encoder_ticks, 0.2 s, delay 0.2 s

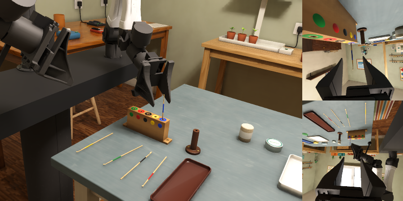R joints 3 -30 144 31 40 -46, 283 -176 235, 32 79 -52, -92 40 3, 45. L joints 36 19 157 -64 99 3, 389 88 118, 83 -41 -37, 45 89 1, 55. Camera 711 -583 453, -42 81 -41, 86 50 9
2084,1707,3692,2397,2499,1528,45,2462,2262,3834,1325,3175,2086,55

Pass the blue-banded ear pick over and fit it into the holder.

2084,1707,3691,2397,2499,1528,45,2470,1936,3886,1575,3182,2090,55
